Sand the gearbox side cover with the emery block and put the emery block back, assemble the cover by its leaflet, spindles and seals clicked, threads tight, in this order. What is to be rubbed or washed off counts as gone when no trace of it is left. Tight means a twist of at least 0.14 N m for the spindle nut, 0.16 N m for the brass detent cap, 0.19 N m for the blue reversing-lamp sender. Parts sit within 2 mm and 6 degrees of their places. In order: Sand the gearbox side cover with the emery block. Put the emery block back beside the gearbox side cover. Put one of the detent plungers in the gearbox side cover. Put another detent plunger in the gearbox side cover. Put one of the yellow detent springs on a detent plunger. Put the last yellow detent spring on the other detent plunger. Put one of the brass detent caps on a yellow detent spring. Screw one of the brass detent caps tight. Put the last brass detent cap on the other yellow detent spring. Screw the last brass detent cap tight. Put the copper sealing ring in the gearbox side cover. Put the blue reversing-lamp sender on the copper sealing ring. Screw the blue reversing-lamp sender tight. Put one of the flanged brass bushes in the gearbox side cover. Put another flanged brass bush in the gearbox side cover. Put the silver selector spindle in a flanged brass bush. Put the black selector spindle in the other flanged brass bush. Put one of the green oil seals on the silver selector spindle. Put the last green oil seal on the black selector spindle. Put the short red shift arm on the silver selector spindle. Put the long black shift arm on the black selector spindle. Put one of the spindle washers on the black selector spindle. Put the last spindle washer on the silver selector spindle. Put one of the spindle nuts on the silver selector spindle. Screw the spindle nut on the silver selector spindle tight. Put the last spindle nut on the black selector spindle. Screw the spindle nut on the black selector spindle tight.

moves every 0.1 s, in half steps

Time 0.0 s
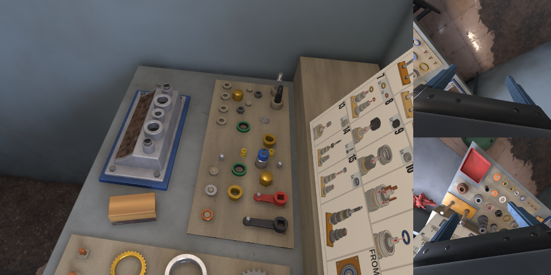C549 R456561197500600500435500576110e503522081 L368570337500600500435500576110e249534297

R499498496 L499496496
R499492496 L500490497
R500478497e501486510 L500476497e515480506
R500462497e501470510 L499460496e514464504
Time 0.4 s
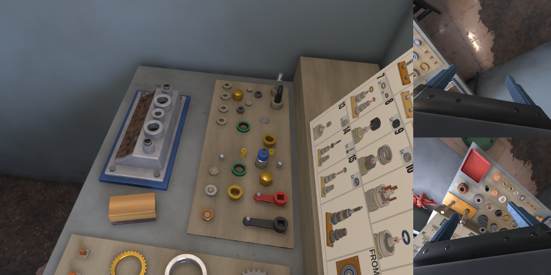C549 R456559197500600500435500576110e503520081 L368568337500600500435500576110e249532297

R499452496e501464510 L499452496e514458504
R499458496e502470512 L499458496e515464506
R500470497e502474512 L500468497e515464506
hold
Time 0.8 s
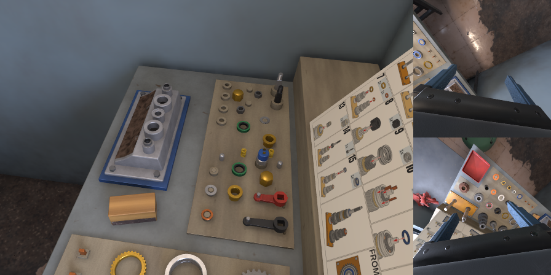C549 R456550197500600500435500576110e503512081 L368559337500600500435500576110e249524297

hold
hold
hold
hold
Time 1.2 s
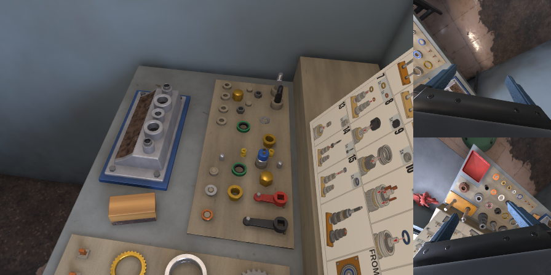C549 R456551198500600500435500576110e503512081 L368560337500600500435500576110e249523297

hold
B501504496
B503509491
B506515486
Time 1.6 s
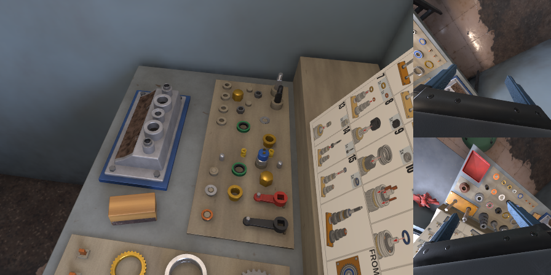C549 R456550197500600500436500577110e502512081 L371559338500600500436500577110e250523300

B508521481
B510526476
B511530471
B513535466
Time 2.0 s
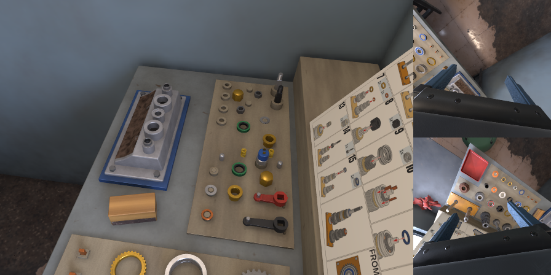C549 R458551199500600500441500581110e495512079 L382560345500600500441500581110e260524315

B516540462
B518545457
B518547455
B519549453
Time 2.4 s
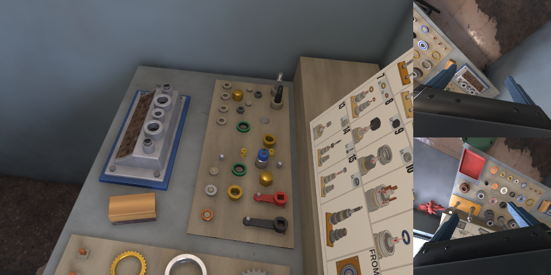C549 R462551200500600500453500588110e484512076 L407560356500600500453500588110e279523340

B521552450
B522554447
B522555447
B523557446
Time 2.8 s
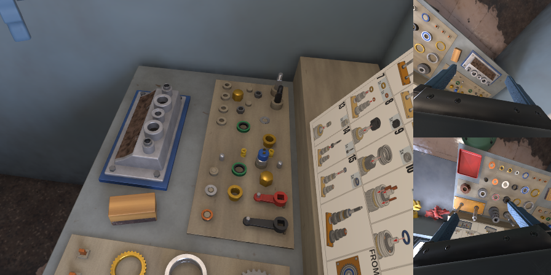C549 R466550200500600500468500595110e468512074 L437559362500600500468500595110e308523367

B523556447
B522555447
B522554447
B521552450
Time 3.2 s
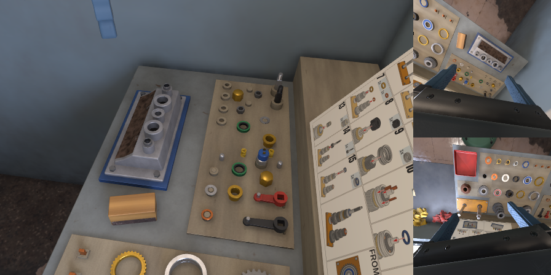C549 R470550200500600500482500598110e452512075 L464560365500600500481500598110e341523391

B520549454
B519546455
B517543458
B515539463
